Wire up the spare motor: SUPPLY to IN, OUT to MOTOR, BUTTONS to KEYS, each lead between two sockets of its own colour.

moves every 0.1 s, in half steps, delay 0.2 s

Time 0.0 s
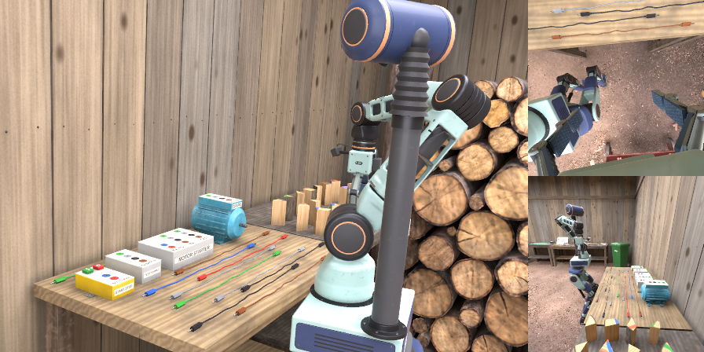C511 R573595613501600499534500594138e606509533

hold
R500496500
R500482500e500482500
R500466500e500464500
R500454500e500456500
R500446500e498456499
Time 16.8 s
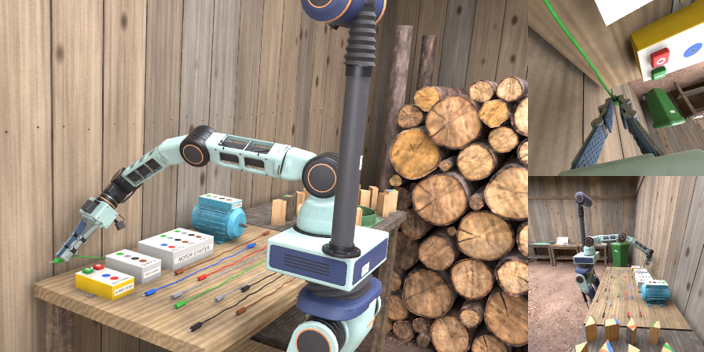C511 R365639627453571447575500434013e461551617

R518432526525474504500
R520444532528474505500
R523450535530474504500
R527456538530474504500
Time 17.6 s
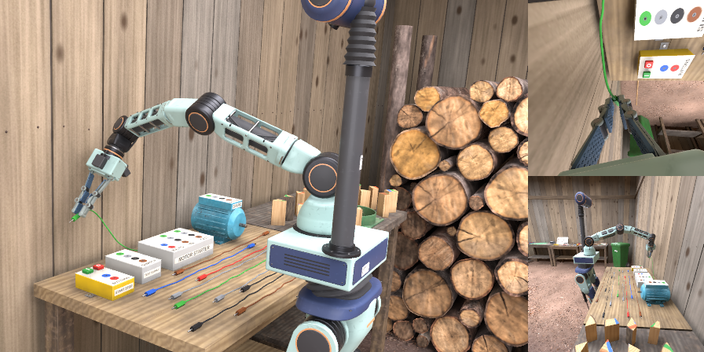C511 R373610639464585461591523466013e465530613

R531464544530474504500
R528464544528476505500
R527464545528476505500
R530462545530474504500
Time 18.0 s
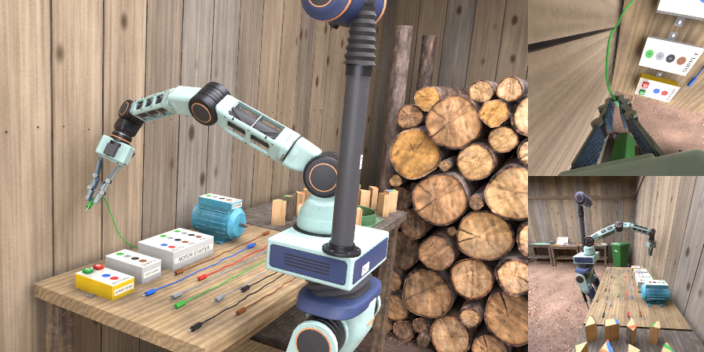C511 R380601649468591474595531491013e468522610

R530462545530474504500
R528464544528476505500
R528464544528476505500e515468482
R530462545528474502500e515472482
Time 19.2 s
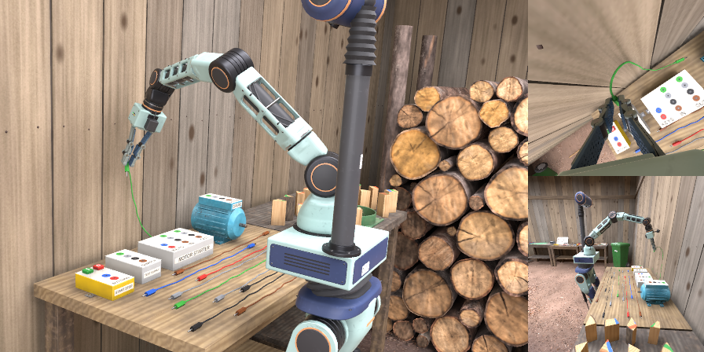C511 R398577678462592512576524560013e481500602

R530462545528476505500
R535454553528476505500e533474506
R538446561525478504500
R544440569517486503500
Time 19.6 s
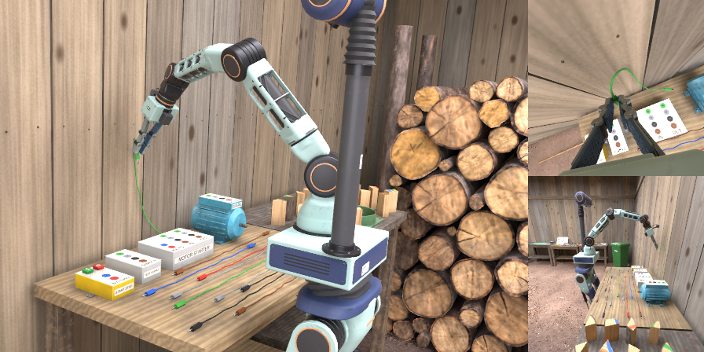C511 R404569687456587523562511578013e489492602

R549436573
R550434575
R550434577
R550436575
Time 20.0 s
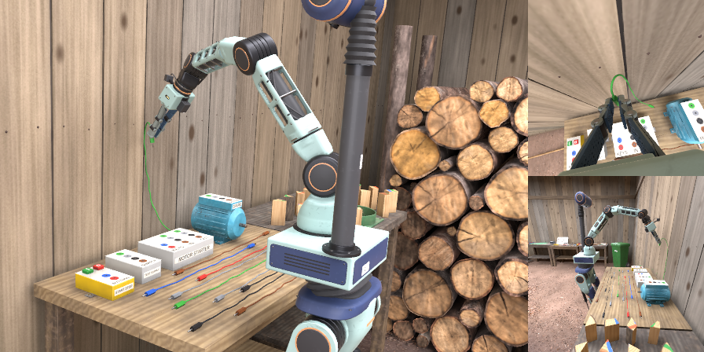C511 R415555703450581530551500586013e496489608

R554434572
R562434567
R572438557500500500500
R586448535496498491500
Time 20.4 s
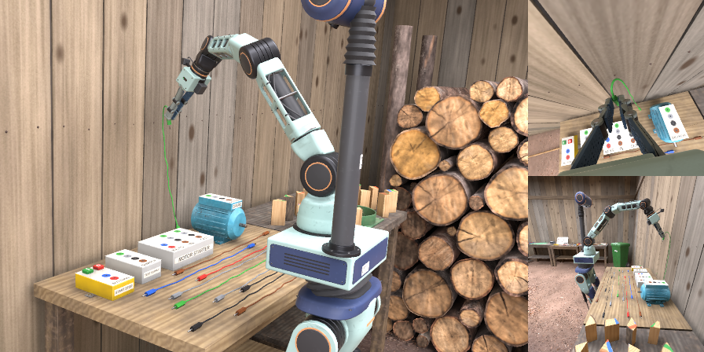C511 R426540719450582529551500586013e499492620

R597458512489498478500
R601472490484500470500
R602484472480502468500
R603494455479500466500e510512517
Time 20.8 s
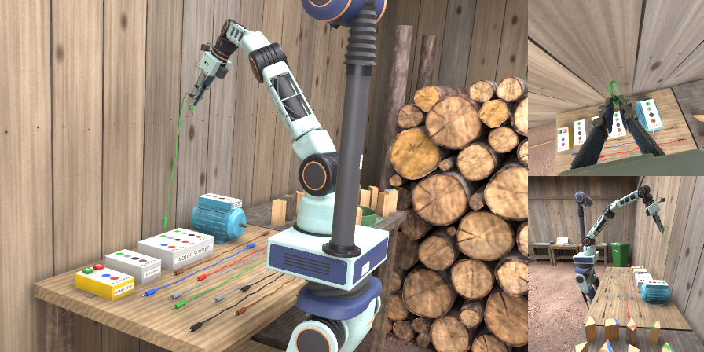C511 R444528728456586526550499587013e505495631

R595500448481500467500
R576502451484500474500
R555502464491500484500
R531502481496500491500
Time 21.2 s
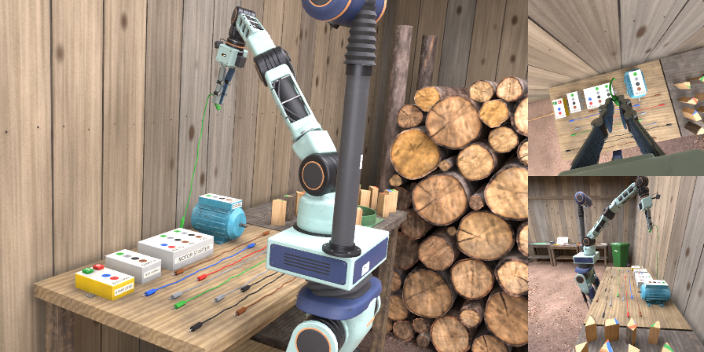C511 R464526721475596515550500586013e507496635

R510502493498500497500
hold
hold
R499498498
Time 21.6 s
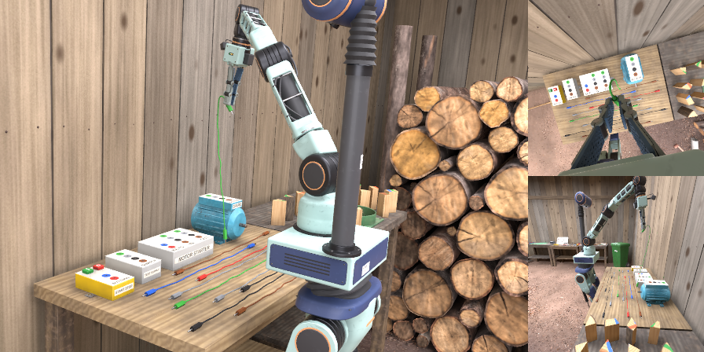C511 R474526715485599509551500586013e508493632

B497496500
B492489500
B486482499
B481475498
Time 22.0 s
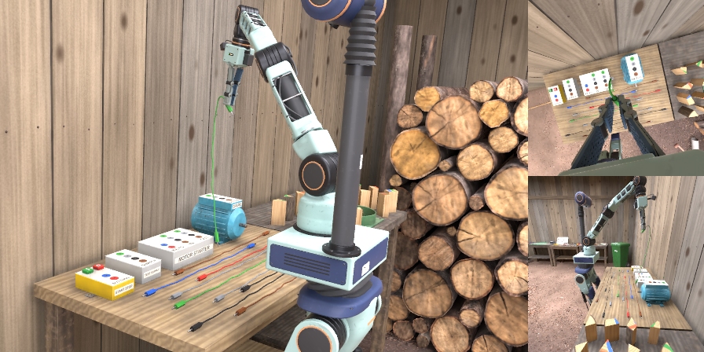C511 R474526715485599509550500586013e508493632

B478471498
B477470499
B479473499
B482478499
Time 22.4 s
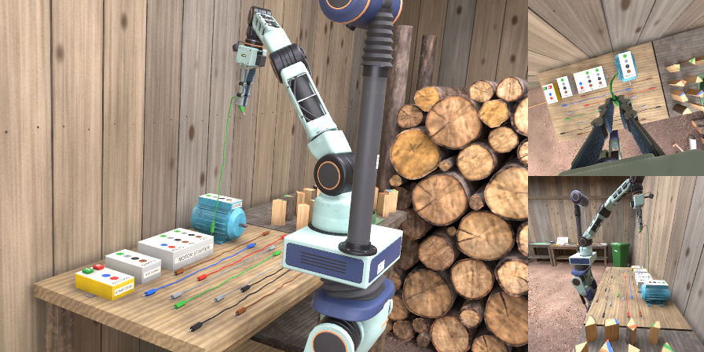C511 R487526720485599509551500586013e520493637

B487484499
B494492500
hold
hold
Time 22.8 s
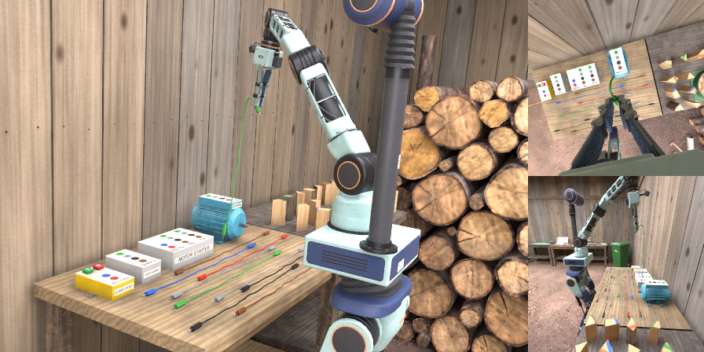C511 R499526725485598509551500586013e532493642

hold
hold
hold
hold
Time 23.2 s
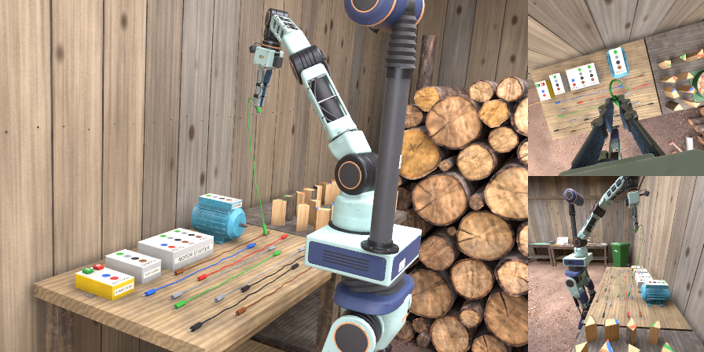C511 R499526725485599509551500586013e533493642

hold
R508528487
R516558474
R522578462
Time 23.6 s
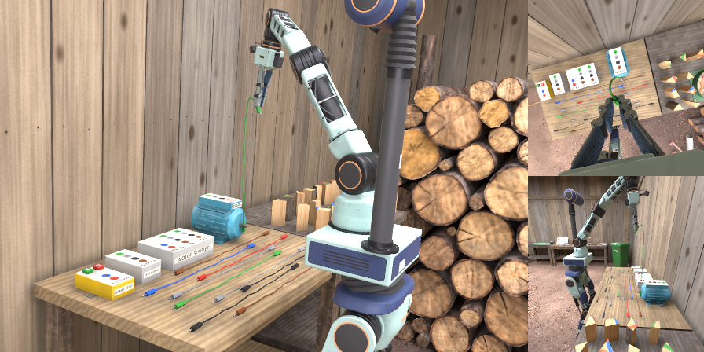C511 R499526725485599509551500586013e533493642

R526590457
R525598453
R520598449
R508598445e512480452
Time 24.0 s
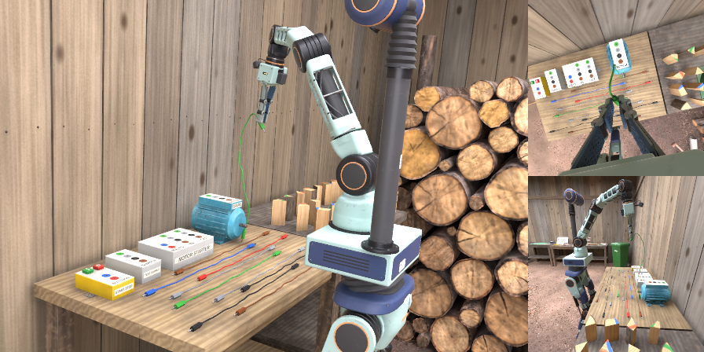C511 R503542718485598509551500586013e534484627

R491594443
R469586439
R452576436
R435566436
